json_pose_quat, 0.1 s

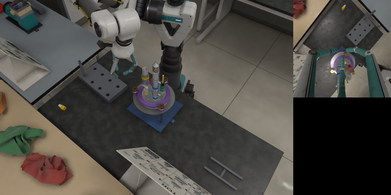R 526 -132 366, -4 -22 -97, -98 21 -1, 30, tips 0 -22 199, 19 11 200, -19 11 200. Base. Camera 1116 190 1130, -54 -18 -82, -29 96 -2
{"arm": {"position": [0.526, -0.132, 0.366], "rotation": [0.085, 0.626, -0.772, 0.074], "gripper": 0.030, "thumb": [0.000, -0.022, 0.199], "index": [0.019, 0.011, 0.200], "middle": [-0.019, 0.011, 0.200]}, "base": [0.000, 0.000, 0.000]}

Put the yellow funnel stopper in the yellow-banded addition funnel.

{"arm": {"position": [0.540, -0.193, 0.306], "rotation": [0.124, 0.615, -0.772, 0.104], "gripper": 0.031, "index": [0.018, 0.011, 0.200], "middle": [-0.018, 0.010, 0.199]}}
